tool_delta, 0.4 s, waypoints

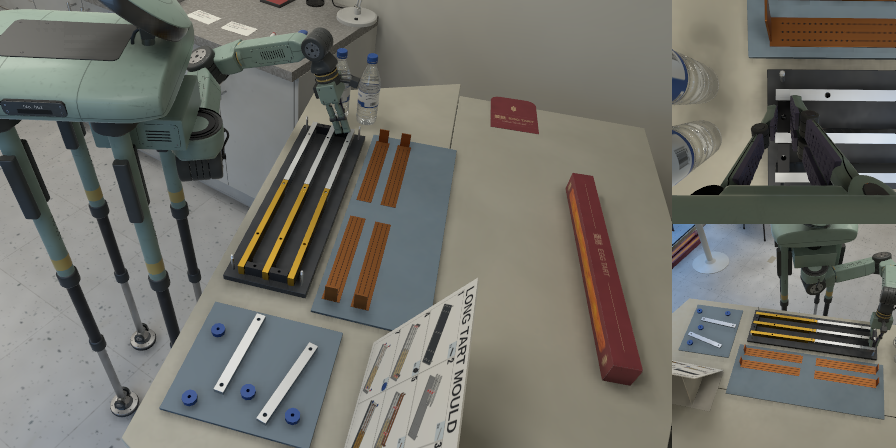R 67 876 1318, 33 94 -9, -24 0 -97, 15. Base. Camera 933, 4 69 72, 100 -5 0

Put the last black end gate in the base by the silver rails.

R499500503500500500485 B500500500
